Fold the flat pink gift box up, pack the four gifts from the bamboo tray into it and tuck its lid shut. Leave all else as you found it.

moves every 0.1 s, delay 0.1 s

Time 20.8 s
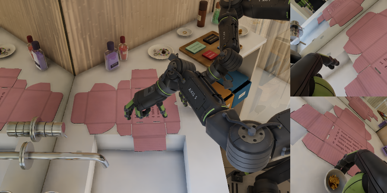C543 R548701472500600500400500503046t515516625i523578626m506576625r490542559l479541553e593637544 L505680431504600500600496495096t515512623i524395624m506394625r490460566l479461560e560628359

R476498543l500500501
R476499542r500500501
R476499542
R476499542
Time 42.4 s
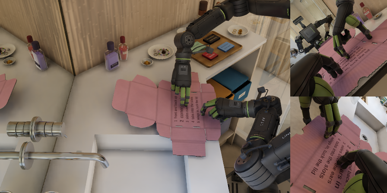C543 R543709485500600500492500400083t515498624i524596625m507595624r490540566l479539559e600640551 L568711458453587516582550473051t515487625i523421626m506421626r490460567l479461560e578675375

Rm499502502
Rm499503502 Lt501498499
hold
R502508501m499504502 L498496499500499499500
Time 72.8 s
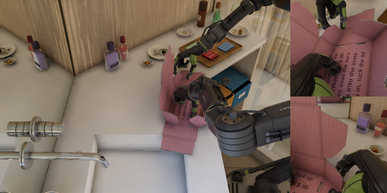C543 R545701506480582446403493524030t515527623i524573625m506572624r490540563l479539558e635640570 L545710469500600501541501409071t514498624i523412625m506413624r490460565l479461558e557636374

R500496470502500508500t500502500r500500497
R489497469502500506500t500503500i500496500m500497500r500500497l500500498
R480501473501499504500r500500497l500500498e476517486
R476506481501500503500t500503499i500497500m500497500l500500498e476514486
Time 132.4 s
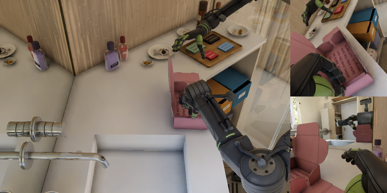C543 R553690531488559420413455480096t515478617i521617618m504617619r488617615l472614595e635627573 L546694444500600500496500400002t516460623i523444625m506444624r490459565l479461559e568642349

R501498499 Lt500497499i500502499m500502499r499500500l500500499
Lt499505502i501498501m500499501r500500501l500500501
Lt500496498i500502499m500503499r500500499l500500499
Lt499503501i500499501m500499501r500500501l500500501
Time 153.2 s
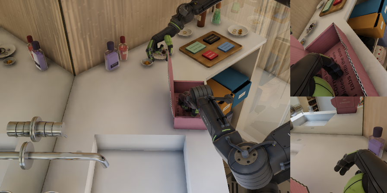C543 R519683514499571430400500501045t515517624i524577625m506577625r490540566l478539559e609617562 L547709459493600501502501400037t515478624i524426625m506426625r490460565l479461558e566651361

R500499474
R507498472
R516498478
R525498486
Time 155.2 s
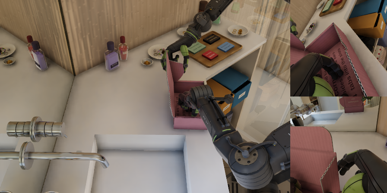C543 R534682496498570429400500502044t517518625i524577625m506577625r490540566l478539559e613610564 L547709459493600501502501400037t515478624i524425625m506426625r490460565l479461558e566651361

hold
R500500499t499499500
hold
hold
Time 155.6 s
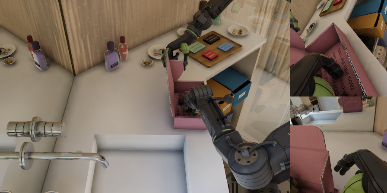C543 R534682498498570429400500502045t515517625i524577625m506577625r490540566l478539559e614609564 L547709459493600501502501400037t515478624i524425625m506426625r490460565l479461558e566651361

hold
R499500499
hold
hold
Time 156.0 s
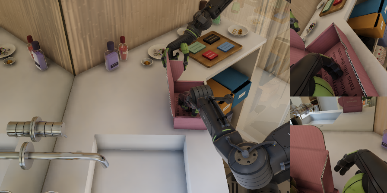C543 R534682498498570429400500502045t515517625i524577625m506577625r490540566l478539559e614609564 L547709459493600501502501400037t515478624i524425625m506426625r490460565l479461558e566651361

hold
R499501488
R498503478
R492500474
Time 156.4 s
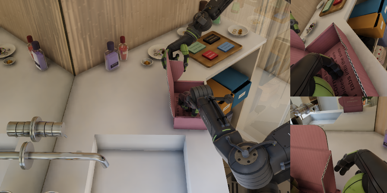C543 R534683493499570429400500502045t515517625i524577625m506577625r490540566l478539559e611610563 L547709459493600501502501400037t515478624i524426625m506426625r490460565l479461558e566651361

R485497475
R479497481
R477499488
R478501493t501502499
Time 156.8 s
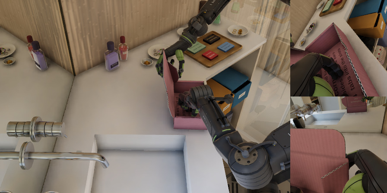C543 R526682485499570429400500502048t514514625i524577625m506577625r490540566l478539559e603610557 L547709459493600501502501400037t515478624i524425625m506426625r490460565l479461558e566651361

R483501496t501504499
R501499501
R519497506500500501500t501505500
R527498513t501505500
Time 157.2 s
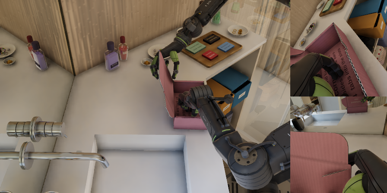C543 R526682486498570429400500502046t515516624i524577625m506577625r490540566l478539559e603610557 L547709459493600501502501400037t515477624i524425625m506426625r490460565l479461558e565651361

R526500520
R518500526t500502500
R509500527t499499500
R503501517t499498500
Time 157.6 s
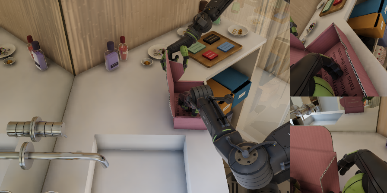C543 R534682496498570429400499502043t516519624i524577625m506577625r490540566l478539559e613610564 L547709459493600501502501400037t515478624i524425625m506426625r490460565l479461558e566651361

hold
hold
Rt500499500
hold
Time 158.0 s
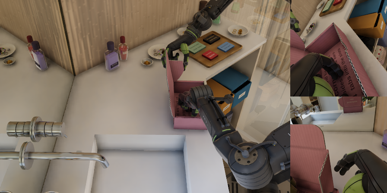C543 R534682498498570429400499502044t515518624i524577625m506577625r490540566l478539559e614610564 L547709459493600501502501400037t515478624i524425625m506426625r490460565l479461558e566651361

R500499499t500499500 L500514494
R504498503502496502500 L501508494
R509498508505491506500t500499500i500501500m500501500 L502499494t500503500i500499500m500499500l500500501
R513497511506487508500t500499500 L502489496t500508500i500496500m500495500r500500501
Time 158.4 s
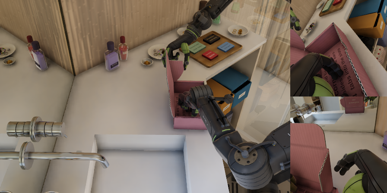C543 R536682500500573431400495495045t515517624i524577625m506577625r490540566l478539559e616610566 L547709458493600500502500400039t515479624i524424625m506426625r490460565l479461558e566651361

R517496511506486509500t500499500 L503480498t500503500i500501500m500498500
R518496512506486510500t500499500i500501500m500501500e518508509 L503474500t500508500i500494500m500493500
R518497512505486509500t500499500e516511508 L503474500t500502500i500499500m500499500
R516497512506486509500t500499500i500501500 L503474497501498499500t500507500i500493500m500494500
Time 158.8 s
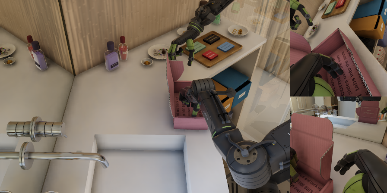C543 R543682505503578438405483473048t515516624i524578625m507578625r490540566l478539559e624613569 L548700458493600499502499400051t515486624i524420625m506420625r490460566l478461559e564647360

R515497511506486509500t500499500m500501500 L502472492502496498500t500501500i500499500m500499500
R516498507506486509500t500498500i500501500 L502476485502492495500t500502500i500498500m500498500
R517498503507486509500 L502481477503488492500t501498500i500501500m500501500
R519498497507486509500t500498500i500502500m500501500 L503486473504486491500t501496500i500501500
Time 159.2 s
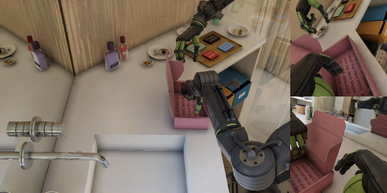C543 R550681510504585447417473451050t515514624i524579625m507579625r490540566l478539559e630614571 L549690452500600502514502401055t515488624i524418625m506418625r490460566l478461559e566643353

R520498491507487508500t500499500i500501500 L504488472504485491500t501491500i500504500m500503500r500500498l501500499
R520499485508487508500t500498500i500502500m500502500e507500502 L503489473504485491500t500496500i500502500m500501500r499500500l501500500
R520500481509487508500t500499500i500501500e504502501 L501490473505485491500t500489499i499507500m500506500r500500498l500500499e517493473
R518501475511488508500t500498500i500502500m500503500e499499500 L500492473506486491500t500499500i500501500m500501500r500500501l500500501
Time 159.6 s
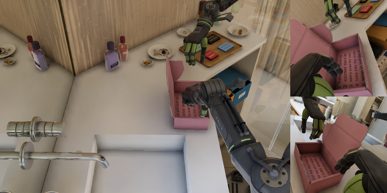C543 R558682505502591458432471433053t515513624i524581625m507581625r490540566l478539559e633614572 L550685441513599511537505407044t515480624i524422625m506421625r490460565l479461559e573641340

R514502469512490507500t500499500i500501500m500501500e488494496 L498493473507485492500t500495500i500504500m500504500r500500499l500500499
R506504465513494504500t500497500i500503500m500502500e472485489 L497496475507486493500t500506501i500499500m500500501r500500502l500500501
R495504463513499502500m500502500e456468479 L497497478506488494500r500500501
R489503464512501501500 L496497481506490495500m500499500
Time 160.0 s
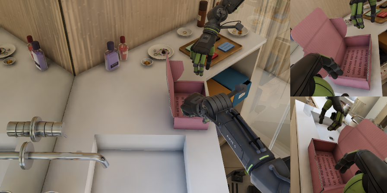C543 R560684491499597477441481422058t515510624i524583625m507583625r490540566l478539559e622606568 L549682431519595524556509418043t515481625i523424625m506423626r490460566l478461559e583638329

R493501478507501500500e464465473 L498499488504494497500
Re491493493
R502499501500501500500e504511506
Re506518508
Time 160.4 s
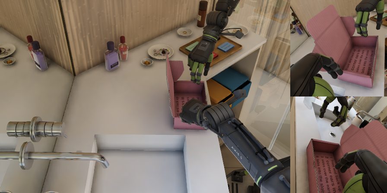C543 R558684486499599483440486421059t515510624i524584625m507584625r490540566l478539559e613599562 L548682427521594529561510421045t515483625i523423625m506423625r490460566l478461559e586637327

Re507520509
Re507522509
Re507522508
R501500500e508524507
